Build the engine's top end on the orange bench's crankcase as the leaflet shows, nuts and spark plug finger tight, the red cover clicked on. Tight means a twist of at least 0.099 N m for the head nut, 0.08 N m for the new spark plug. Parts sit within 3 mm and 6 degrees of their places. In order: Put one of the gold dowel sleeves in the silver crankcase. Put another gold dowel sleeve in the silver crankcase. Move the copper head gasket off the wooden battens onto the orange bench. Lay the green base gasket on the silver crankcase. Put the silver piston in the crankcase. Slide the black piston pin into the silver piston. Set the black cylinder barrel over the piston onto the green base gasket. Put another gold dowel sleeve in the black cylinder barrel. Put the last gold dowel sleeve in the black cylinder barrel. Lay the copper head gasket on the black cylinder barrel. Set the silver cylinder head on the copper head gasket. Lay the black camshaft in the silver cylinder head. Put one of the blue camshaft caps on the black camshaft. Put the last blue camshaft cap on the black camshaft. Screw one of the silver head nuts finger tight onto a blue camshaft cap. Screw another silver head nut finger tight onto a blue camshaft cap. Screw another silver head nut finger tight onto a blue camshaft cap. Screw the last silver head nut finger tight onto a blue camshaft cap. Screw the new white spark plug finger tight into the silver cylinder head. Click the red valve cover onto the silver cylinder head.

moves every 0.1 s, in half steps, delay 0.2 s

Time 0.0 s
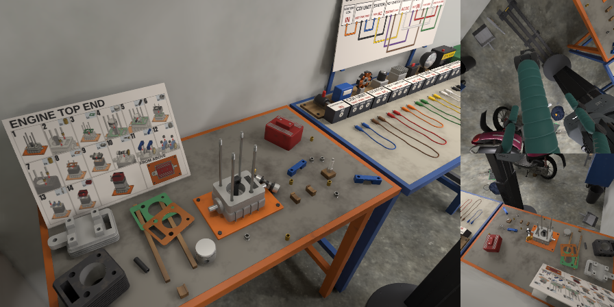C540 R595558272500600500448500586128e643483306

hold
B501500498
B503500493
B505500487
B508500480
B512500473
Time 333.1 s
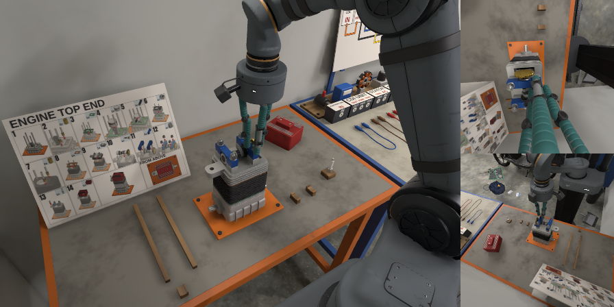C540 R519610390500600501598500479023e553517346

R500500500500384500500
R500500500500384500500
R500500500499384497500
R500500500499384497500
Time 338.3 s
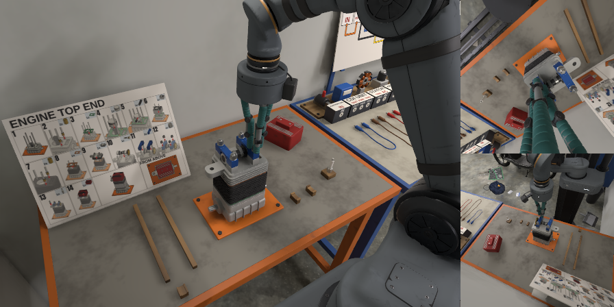C540 R519610390500600500419501441012e553518346

R498500499500498500514
R498500499500498500511
hold
hold
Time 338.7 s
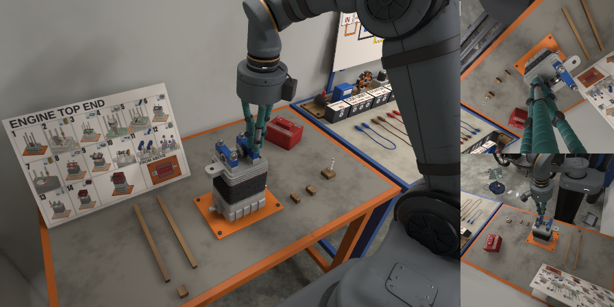C540 R519610390500600500418501443012e553518345

R500500500500492500500
R500500500500454500500
R500500500500412500500
R499500502500392500500
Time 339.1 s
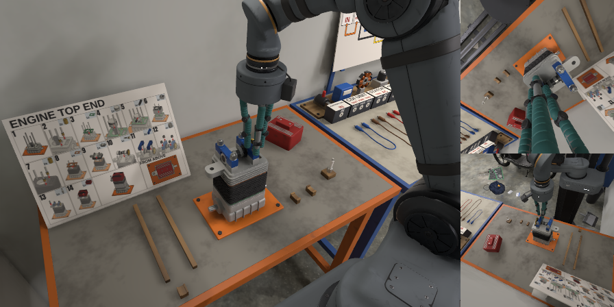C540 R519610390500600500419501441023e553518345

R501500503500388500500
R502500501500388500500
R500500500501388498500
R500500500501388498500
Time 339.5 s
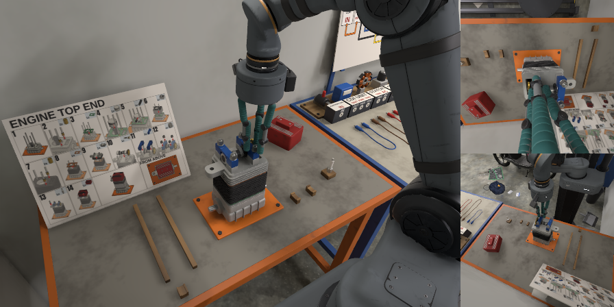C540 R519610390500600501479501402023e553517346

R500500500498388499500
R500500500498388499500e502506501
R500500500500388500500
R501500498500388500500
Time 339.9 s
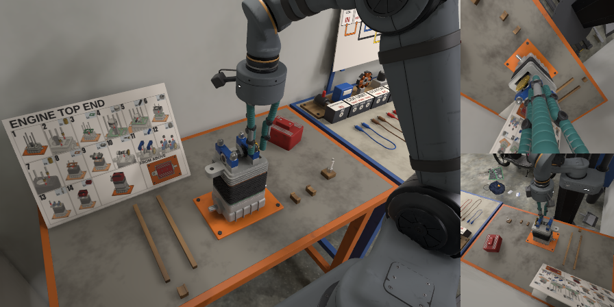C540 R519610390500600501559500419023e553516346

R500500500500388500500
R499500502498388499500
R500500500498388499500
R500500500500388500500
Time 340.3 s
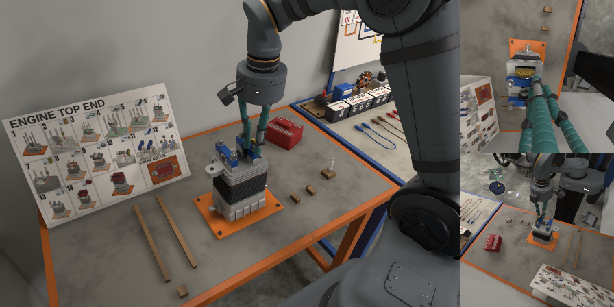C540 R519610390500600501599500490023e553516345

R500500500500388500500
R500500500500388500500
R500500500500388500500
R500500500501388498500
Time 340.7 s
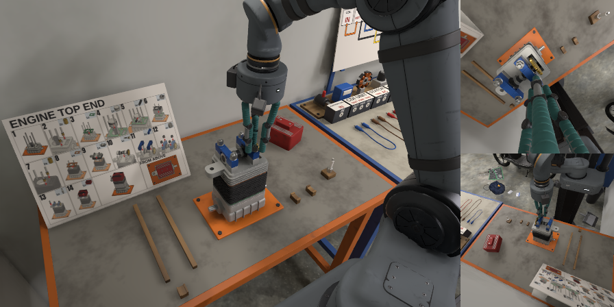C540 R519610390500600501574500567023e553516346

R500500500499396497500e499506502
R500500500498436499500
R500500500500476500500
hold
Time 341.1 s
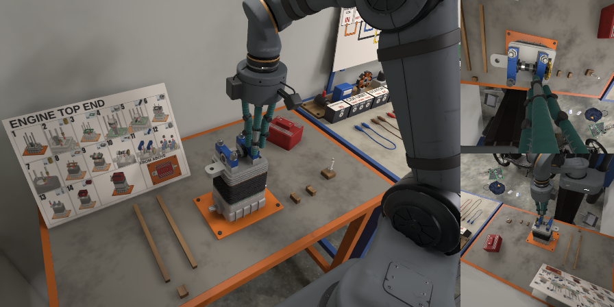C540 R519610390500600501511499599023e552516346

hold
hold
R502500501500502500477
hold
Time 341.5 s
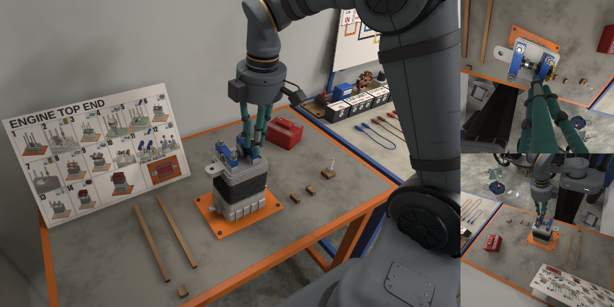C540 R519610390500600501491499600023e553516346

hold
hold
R498500499
hold
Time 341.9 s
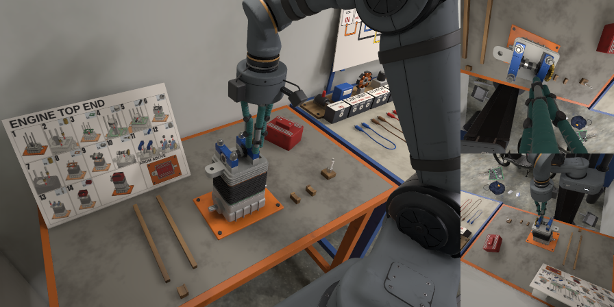C540 R519610390500600500492500600014e553516346

hold
hold
hold
hold
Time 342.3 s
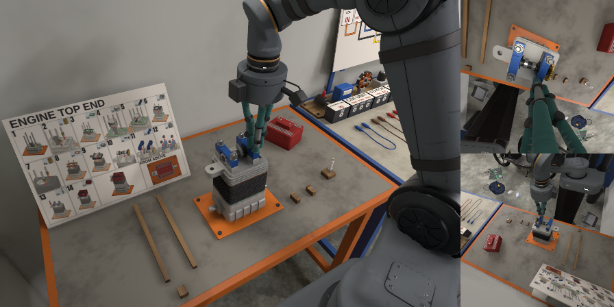C540 R519610390500600500492500600012e553516346

R498500499500544500500
R498500499500592500500
R498500499500610500500
R498500499500610500500
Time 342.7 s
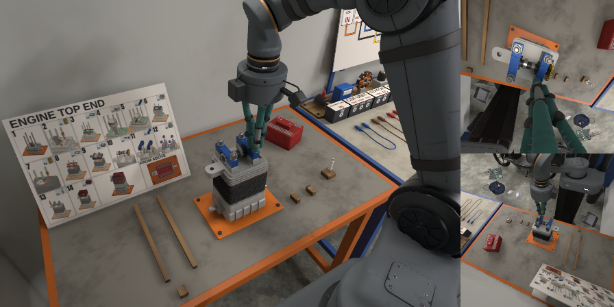C540 R519610390500600500504500600012e553516346

R498500499502610501500
R498500499502610501500
R498500499501612503500e505506498
R497500501499612502500
